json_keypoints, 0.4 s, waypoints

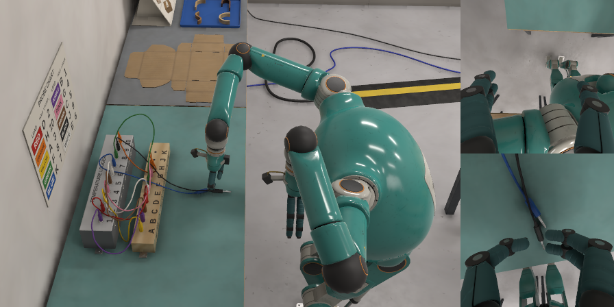R 452 -80 54, 5 -1 -100, -16 -99 0, 22, tips 0 -20 129, 12 19 130, -12 19 130. L 224 291 350, 0 0 -100, 0 -100 0, 126, tips 0 75 145, 12 -74 147, -12 -74 147. Base. Camera 344 1255 1449, 3 -73 -69, -100 -4 0
{"right": {"points": [446.5, -78.9, 173.4, 455.8, -59.1, 53.5, 448.8, -100.9, 53.5], "thumb": [0.0, -20.2, 129.2], "index": [11.5, 19.1, 130.4], "middle": [-11.5, 19.3, 130.1]}, "left": {"points": [224.2, 291.3, 469.8, 223.8, 217.7, 350.2, 223.7, 363.8, 349.5], "thumb": [0.0, 75.1, 145.4], "index": [11.5, -74.1, 146.5], "middle": [-11.5, -74.1, 146.5]}, "base": [0.0, 0.0, 0.000]}

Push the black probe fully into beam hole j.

{"right": {"points": [441.4, -80.8, 122.8, 458.7, -62.5, 3.5, 452.3, -104.4, 3.7], "thumb": [0.0, -20.8, 129.1], "index": [11.5, 19.9, 130.3], "middle": [-11.5, 18.5, 130.0]}, "left": {"points": [224.3, 291.4, 469.6, 223.9, 217.7, 350.0, 223.9, 363.8, 349.2]}, "base": [0.0, -0.1, 0.000]}
